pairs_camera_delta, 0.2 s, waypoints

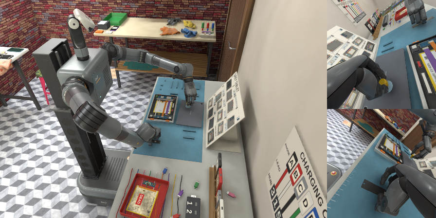R -63 184 1235, 2 76 65, 32 -62 71, 11, tips 17 27 108, 26 66 109, 6 44 75, -13 40 67. L 165 -43 1408, 1 79 62, -30 -59 75, 14, tips 16 -29 123, 25 -59 125, 6 -59 125, -14 -43 56. Base. Camera 950, -1 -76 -65

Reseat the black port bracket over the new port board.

R: position x=+0 y=+4 z=+3 rotation rx=+0.0 ry=+0.0 rz=-0.1 grip=+1 thumb thumb_x=+0 thumb_y=+0 thumb_z=+0 index index_x=+0 index_y=+0 index_z=+0 middle middle_x=+0 middle_y=+0 middle_z=+0 ring ring_x=+0 ring_y=+0 ring_z=+0 | L: position x=+0 y=+0 z=+0 grip=-14 thumb thumb_x=+5 thumb_y=-34 thumb_z=-14 index index_x=-2 index_y=+21 index_z=-9 middle middle_x=+0 middle_y=+15 middle_z=-8 ring ring_x=+0 ring_y=+0 ring_z=+0 | base forward=+0 left=+0 turn_left=+0.0
